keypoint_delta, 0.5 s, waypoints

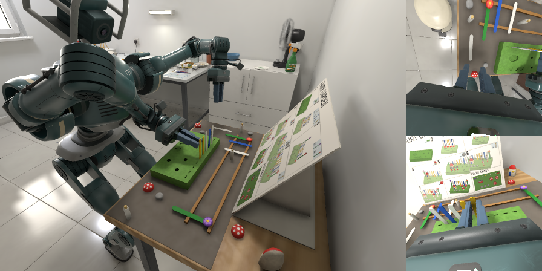R -20 342 495, 87 26 -41, -43 1 -90, 11. L 64 301 757, -1 96 -27, -54 -24 -81, 24. Base. Camera 432, 0 54 84, 100 0 0

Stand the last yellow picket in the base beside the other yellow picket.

R500506500506499513494499486 L500500500
